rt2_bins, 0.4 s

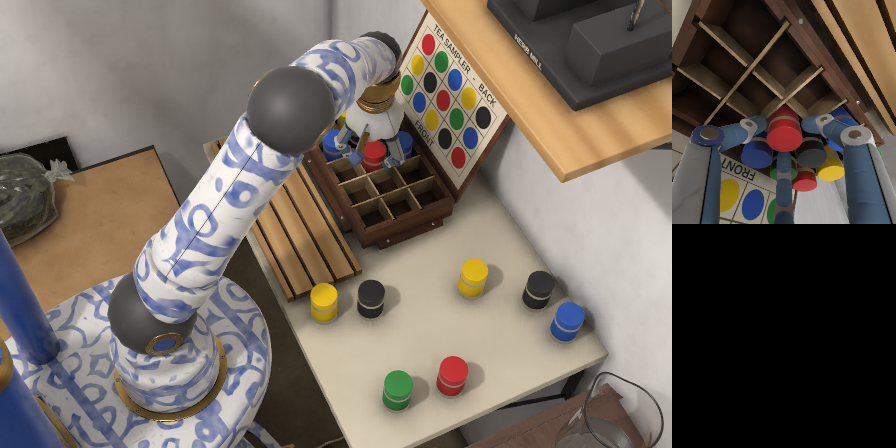R 558 89 930, 13 8 -99, 3 100 9, 47, tips 0 -32 146, 27 16 146, -27 16 146. Base. Camera -131 -556 2054, 39 42 -82, 74 -67 1

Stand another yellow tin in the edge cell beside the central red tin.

0 121 91 151 124 128 127 169 128 128 128 128 128 128 128 129 128 128 128 128
